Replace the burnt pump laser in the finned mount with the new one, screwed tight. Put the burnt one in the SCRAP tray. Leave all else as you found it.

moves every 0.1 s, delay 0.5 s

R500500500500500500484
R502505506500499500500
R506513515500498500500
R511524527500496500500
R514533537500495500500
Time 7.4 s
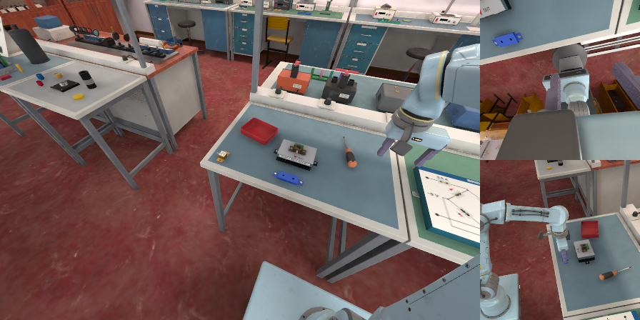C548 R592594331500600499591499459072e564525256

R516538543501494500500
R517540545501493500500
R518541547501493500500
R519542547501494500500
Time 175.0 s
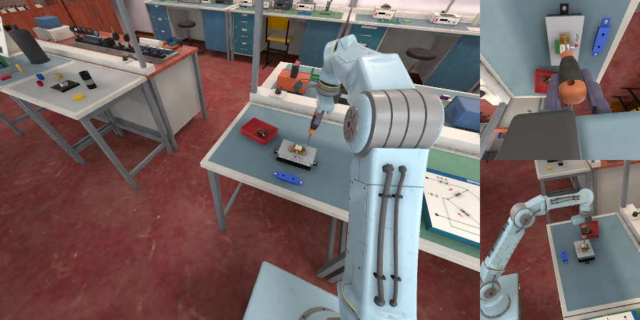C548 R568605386498600501449500414030e553549305

R498494500500493501500
R497496503500466501500
R497498506500450500500
R496500506501446500500
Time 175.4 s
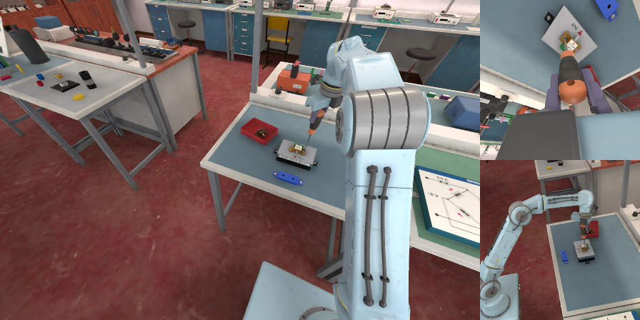C548 R570605384499600502405500468030e548548304

R494500504501445500500
R494500502501446499500
R493500502500445499500
R493499500500445500500
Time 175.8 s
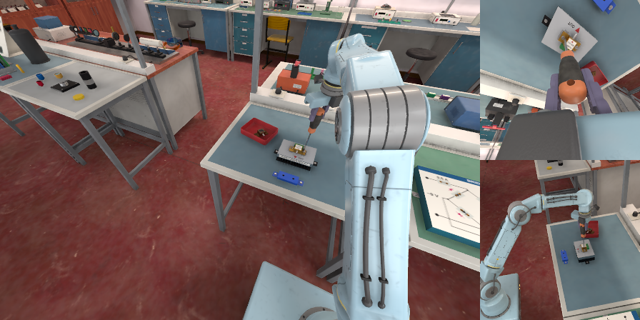C548 R569603384498600501416498446030e551549305

R493500499500446500500
R494500497501446500500
R494500495501445499500
R495500494500445499500
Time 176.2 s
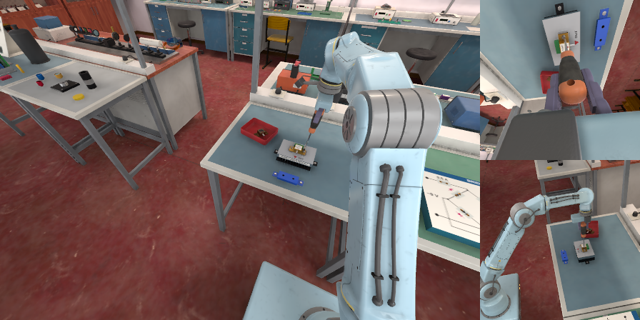C548 R566603386498600499494499400030e555550306

R496500494500446500500
R498500493500445500500
R499499493501445500500
R500500493501445500500
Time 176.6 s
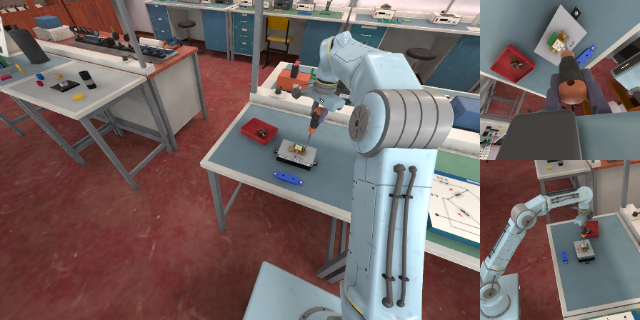C549 R564603385499600498562499421030e558549304

R503500493501446499500
R503500494501447499500
R504500495500448500500
R506500496500447500500
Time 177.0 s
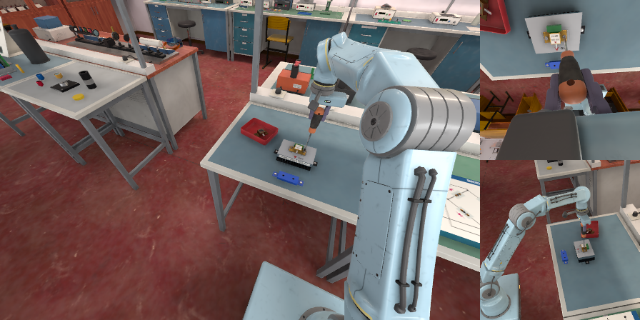C548 R562603382501600497600499493030e561546302

R507499497500448500500
R506499498500448500500
R506500500501449500500
R507500500501453500500
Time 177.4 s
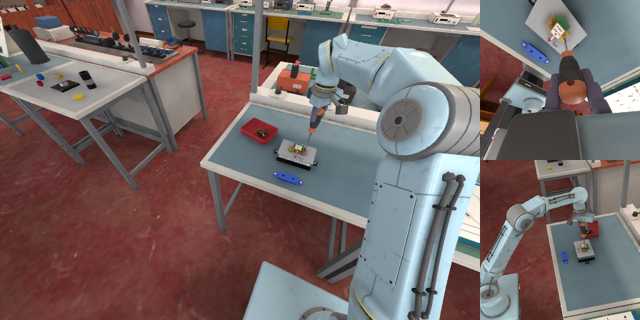C548 R563603379503600499566499575030e566544298

R504500500500471500500
R501501501500489500500
hold
hold
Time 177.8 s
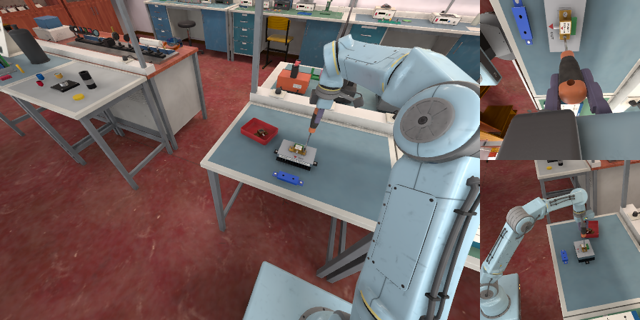C549 R566603379502600501503499600030e571544297

R501504500
R500507499500504500500
R498506499500521500500
R494502499499540500500
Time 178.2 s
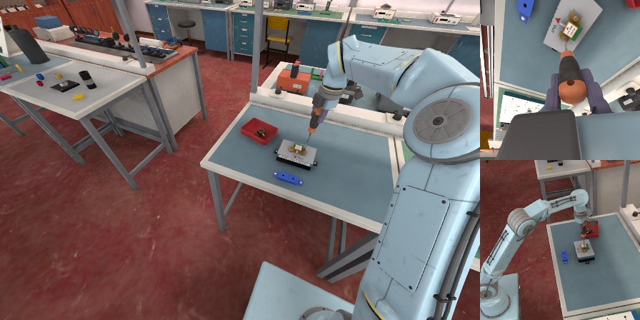C548 R567603379502600502467499595030e573544297

R493502501499549500500
R493502501499551500500
R494502502499553500500
R494502504499554500500
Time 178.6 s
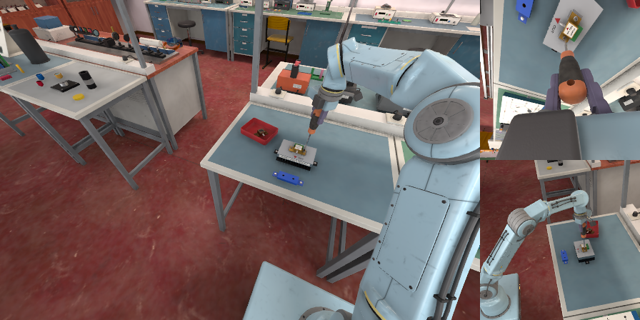C548 R567605379502600502481498598030e572544297

R495502505499554500500e491505508
R496502506499554500500
R498502506499555500500
R499502507498556500500
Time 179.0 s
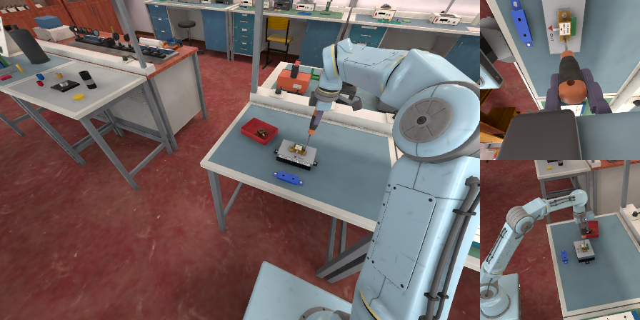C548 R564605379502600501545498589030e567544298

R500502507498556500500
R502502506498556500500
R503503505498555500500
R504503505498555500500
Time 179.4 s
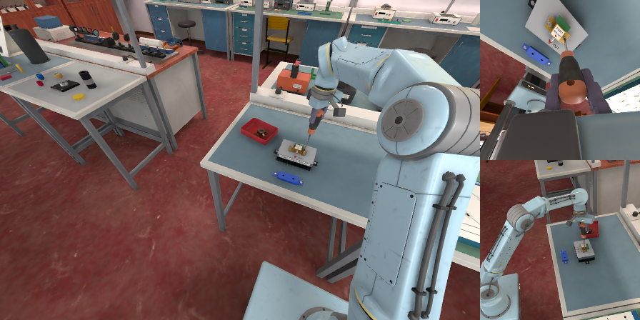C548 R562605381501600499596499529030e563546301

R505503504498556500500
R506503502498556501500
R507503501498555501500
R506503500498555501500
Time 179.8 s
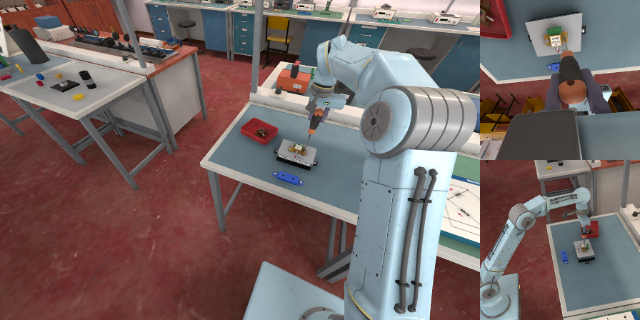C548 R563605384500600499586499448030e559548304

R506503499498555501500
R506503497498556501500
R505503496498556501500
R504503495498556501500
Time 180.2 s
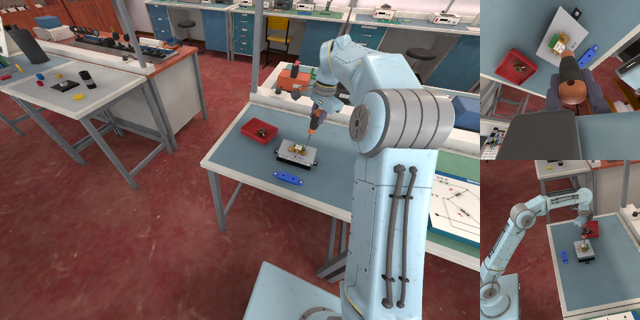C548 R565605386498600500519500402030e556549305

R502503494498555501500
R501501495499543501500
R500496497499521501500
R498494501499494501500
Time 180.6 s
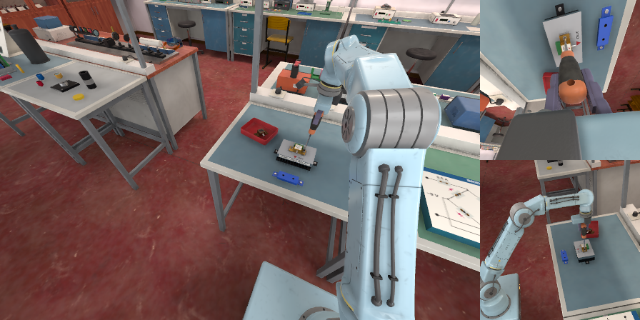C548 R568605386498600501440500420030e552549305

R497496503500468500500
R497499505501452500500
R496500505501446500500
R495499504500446500500
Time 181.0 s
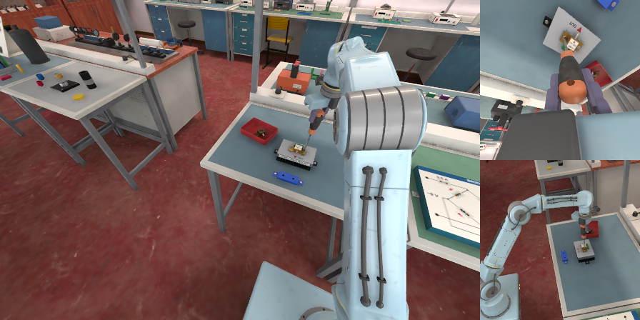C548 R570604383499600502403500476030e548548304

R493500503500445499500
R493500502501446500500
R493500500501446500500
R494500499500446500500
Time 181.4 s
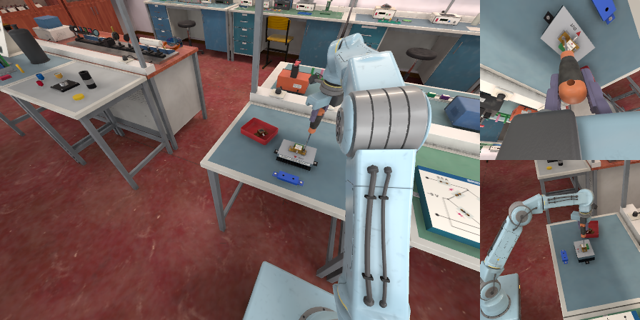C548 R569603385498600501427499431030e552549305

R493500497500446499500
R494500496500446500500
R495499494501444500500
R496500494501445500500
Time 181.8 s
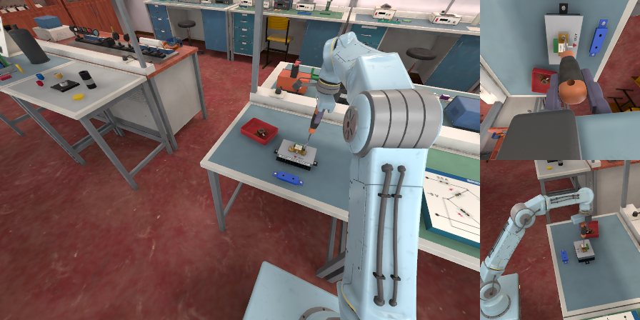C548 R566603386498600499502499400030e556550305

R497499493501445499500
R499500493500446499500
R501500493500445500500
R502500493500445500500
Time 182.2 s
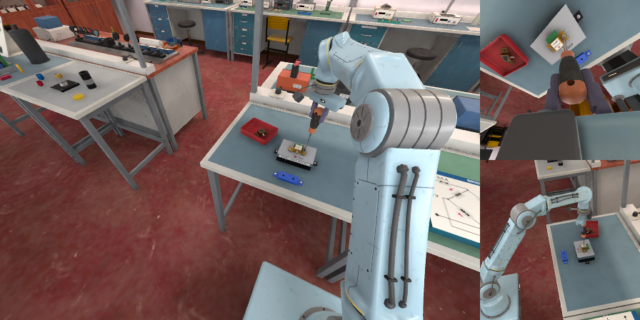C549 R563603384500600497581499442030e558548304

R503499494501446500500
R504499495501447500500
R506500495500448500500
R506500497501449500500
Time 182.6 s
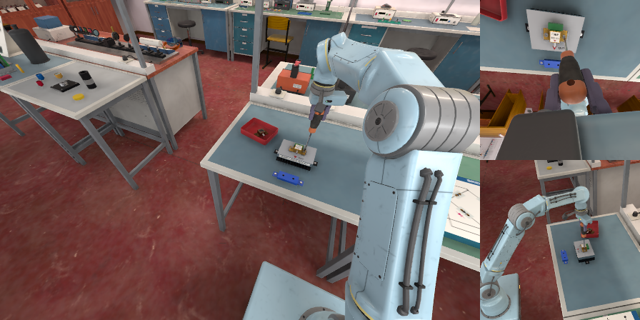C548 R562603382502600498599498511030e562546301

R506500498501449500500
R507500499500448500500
R507500501500451500500
R504500501501469500500
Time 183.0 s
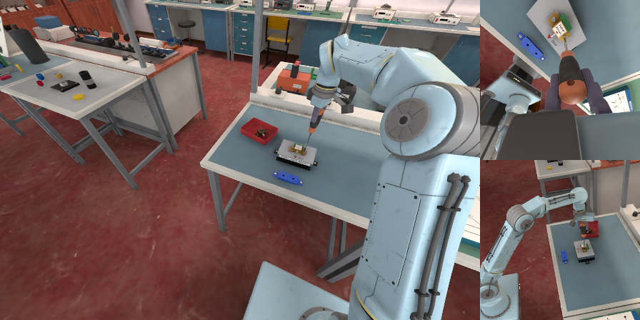C548 R564603379503600499559499580030e567544298

R501500500501489500500
R500500500500498500500
hold
hold
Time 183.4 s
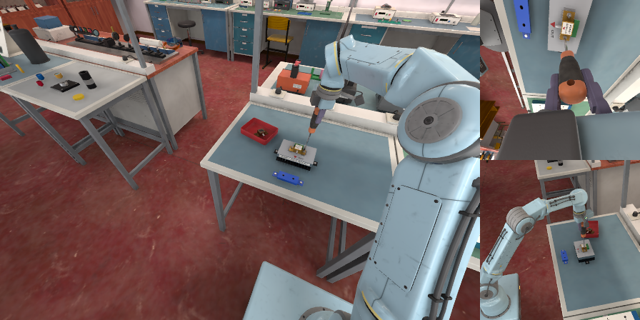C548 R567603378502600501486499599030e572544297

R500504500
R499508500500503500500
R497506500500521500500
R494502499499540500500
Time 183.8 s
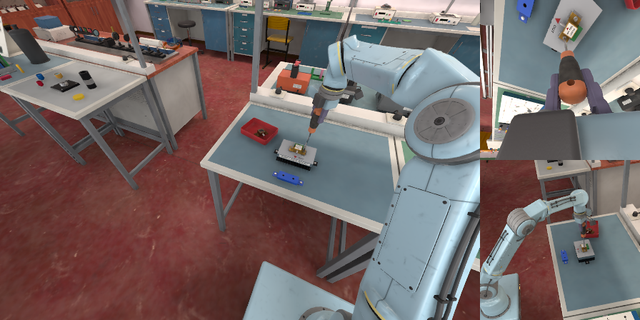C549 R567603379502600502468499595030e573544296

R494502500499549500500
R493502501499552500500
R494502503499552500500e491503505
R494502504499553500500
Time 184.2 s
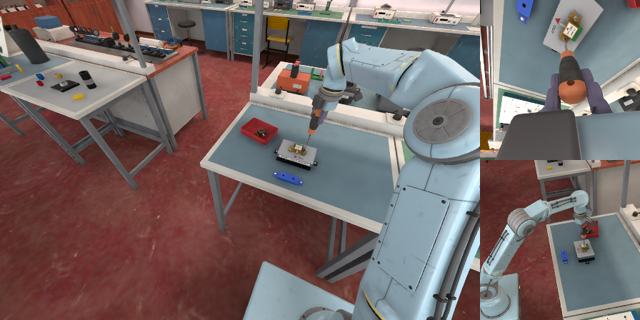C548 R567605379502600502474499597030e572544297

R496502504499553500500
R496502505499554500500
R498502506499555500500
R499502507498555500500
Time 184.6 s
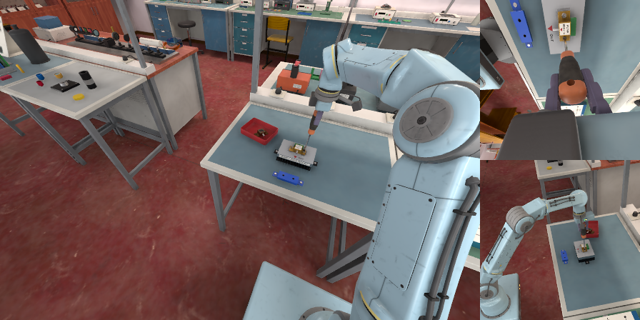C548 R564605379503600500545498589030e567544298

R500502507498554500500
R502502506498555500500
R503502505498555501500
R505502505498556501500
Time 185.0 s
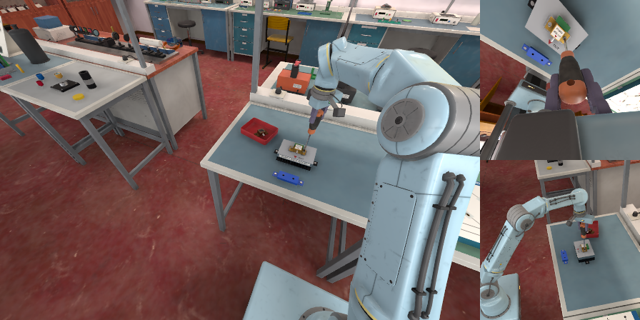C548 R562605381502600499596499528030e563546300

R505503504498556500500
R506503503498556500500
R506503501498555501500
R507503500498555501500
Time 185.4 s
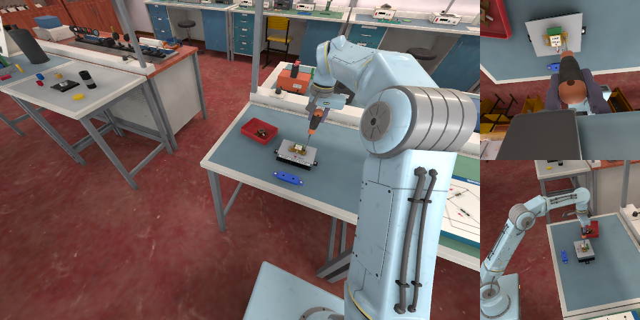C548 R563605384500600499586499449030e559548304

R506503498498556501500
R506503497498556501500
R505503496498555501500
R504503495498554501500
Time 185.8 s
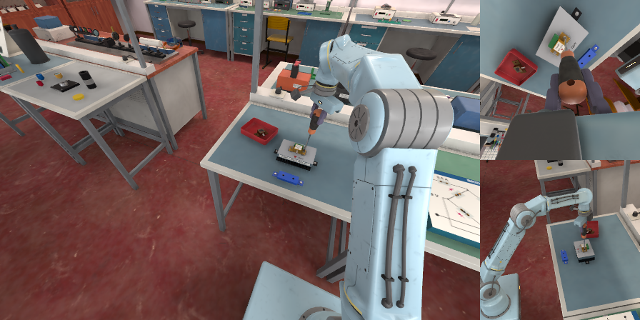C548 R565605386499600499519500402030e555549305

R503503494499556501500
R501501495499543501500
R500496498499520501500
R498494500500493501500
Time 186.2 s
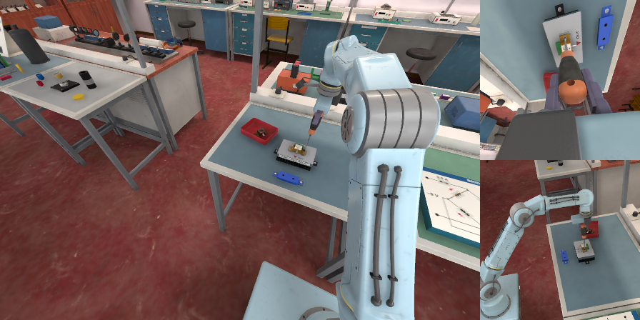C548 R569605385498600501432500426030e552549305

R497495503501466501500
R497499506500450500500
R496500505500446499500
R494500504501445499500
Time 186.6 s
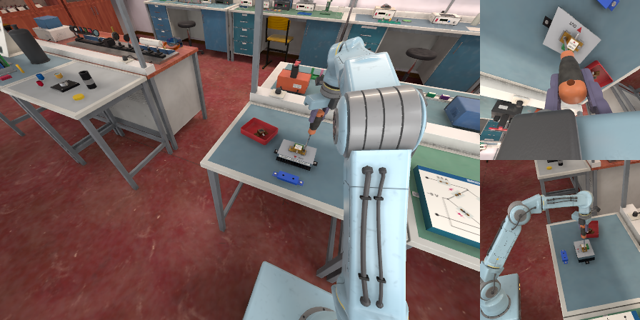C549 R570604383499600501403499477030e547549304

R494499503501446500500
R493500502500445500500
R493500500500447500500
R493500498500445500500
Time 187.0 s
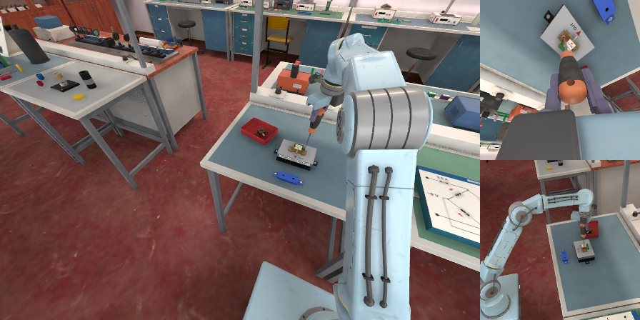C549 R568603385498600500437499422030e552549305

R494500497500445499500
R494500496501446499500
R495500495501446500500
R496500494500445500500
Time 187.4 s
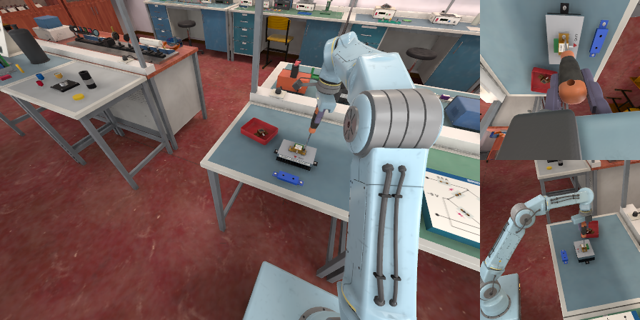C548 R566603386498600499503499400030e556550306

R498500493500446500500
R499500492501444500500
R501499493501446500500
R502499493500446499500
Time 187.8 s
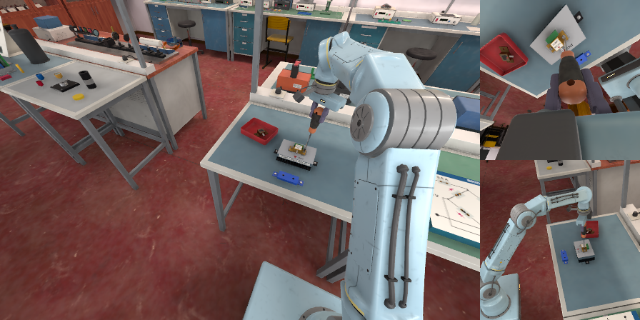C548 R563603385500600498577499436030e559548304

R503500494500445499500
R504500495501447500500
R506500496501447500500
R507500497501448500500
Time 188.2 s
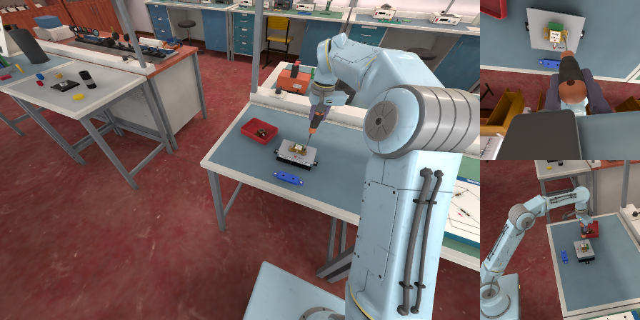C548 R562603381502600498597499523030e562546301

R506500498500448500500
R506500499500448500500
R506500500500452500500
R504500501500471500500
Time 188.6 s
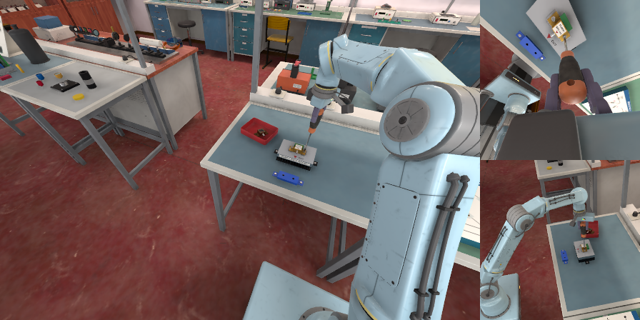C549 R564603379503600500559499581030e567544298

R502500501500491500500
hold
hold
R500504500
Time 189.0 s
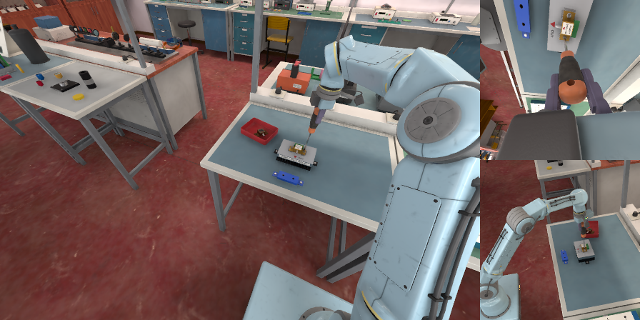C548 R567603379502600501484499599030e572544297

R499507500500503500500
R497506500500521500500
R494502499500540500500
R493502500499550500500
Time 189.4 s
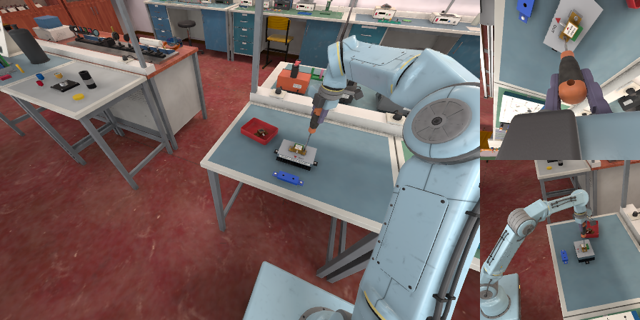C548 R567603379502600501468499595030e573545297

R493502501499551500500
R494502502499552500500
R494502503499553500500e491503506
R495502505499554500500
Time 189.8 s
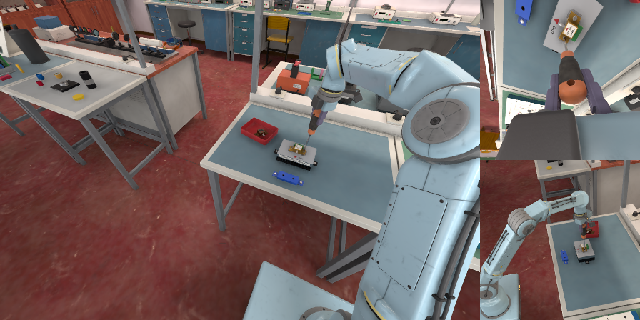C548 R566605379502600502490499599030e571544297

R497502506499554500500
R498502506499556500500
R499502507499556500500
R500502507498555500500
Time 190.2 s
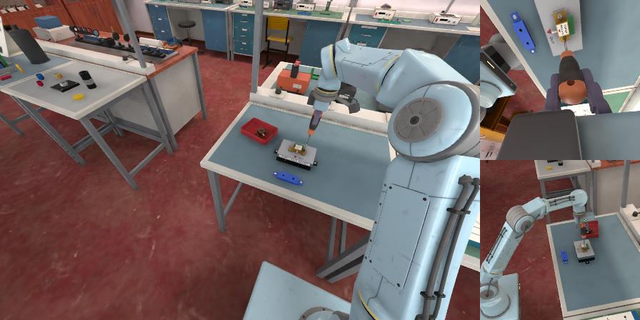C548 R564605379502600500562498579030e566544298

R502502507498556500500
R503502505499556500500
R504502504498555500500
R505503504498556501500
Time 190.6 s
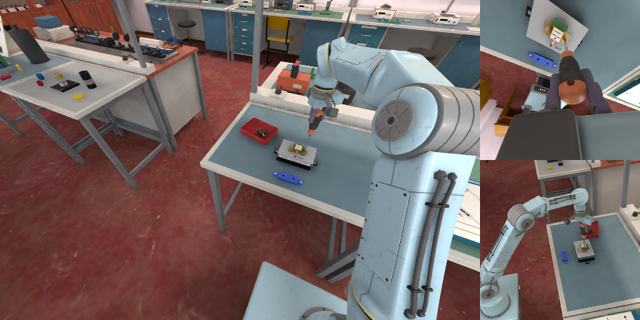C548 R562605382501600499600499509030e561546302

R506503503498556501500
R506503501498556501500
R506503500498556501500
R506503499498555501500
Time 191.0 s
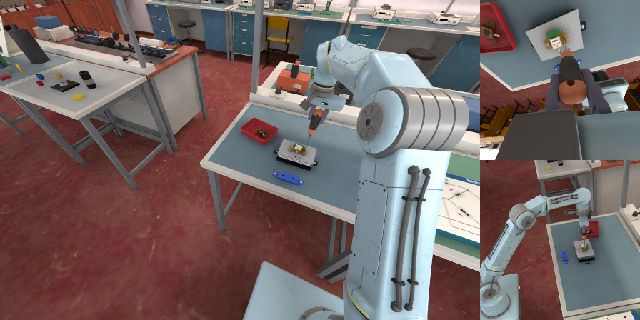C548 R563605385500600499573499432030e558549304

R506503497498555501500
R505503496498556501500
R504503494499556501500
R503503494499555501500
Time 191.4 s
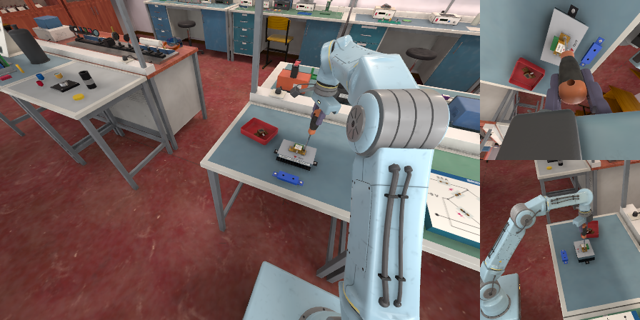C548 R566605386498600500488500401030e554549305

R501501495499543501500
R500496498499521501500
R498494501500493501500
R497496503500466501500
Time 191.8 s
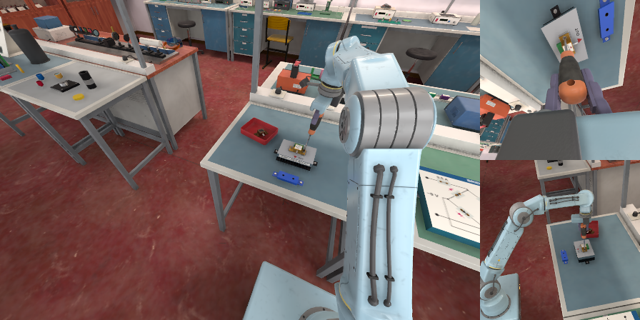C548 R569605385499600502418500442030e550549305

R497499506500451500500
R496500505500446499500
R495499504501445499500
R494500503501446500500
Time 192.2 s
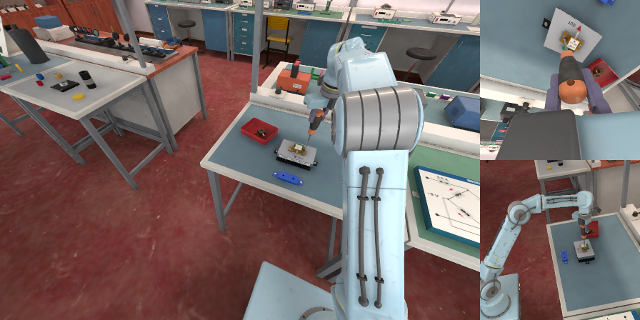C549 R570604383499600502403499475030e548548304

R493500502500445500500
R492500500500446500500
R493500498500446500500
R494499497501446500500
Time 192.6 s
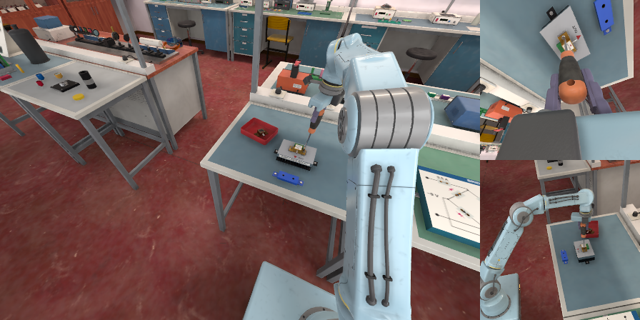C548 R568604385498600500445499417030e553549305

R494500496501446500500
R495500494501445499500
R496500494500445499500
R498499493500445499500
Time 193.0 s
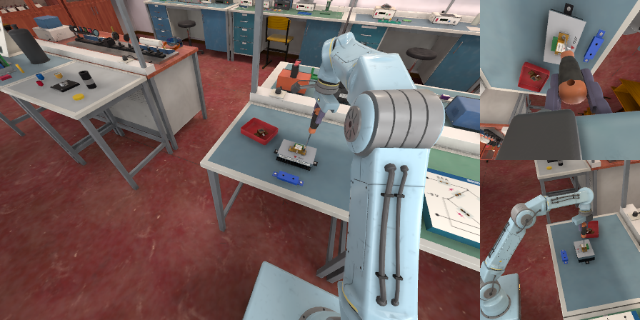C548 R565604386498600498525498403030e556550306

R499500493500445500500
R501500493501445500500
R502500493501446500500
R503499493500447500500
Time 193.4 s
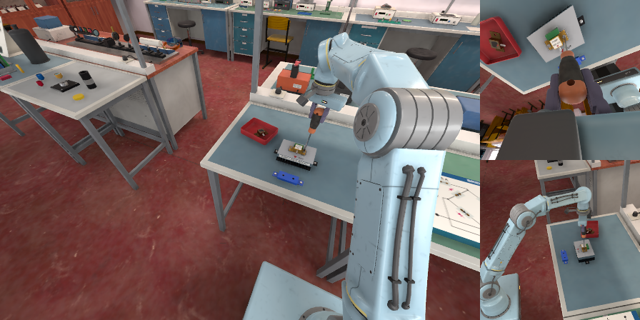C548 R563604384500600498588499453030e559548303

R504500495500447500500
R506501496501447500500
R507500497501447500500
R507499498500448500500
